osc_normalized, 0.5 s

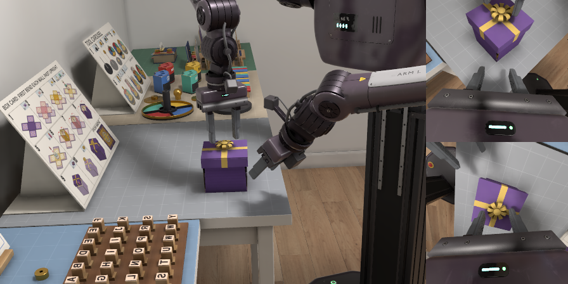R 369 -210 126, -1 -1 -100, 91 -41 0, 49. L 371 -85 77, -2 -67 -74, -100 3 0, 50. Base. Camera 1161 619 568, -63 -69 -37, -72 69 -6

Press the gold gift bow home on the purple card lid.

[0.000, -0.005, -0.099, 0.000, 0.000, 0.000, 0.11, 0.000, 0.000, 0.000, 0.000, 0.000, 0.000, 0.08, 0.000, 0.000, 0.000]
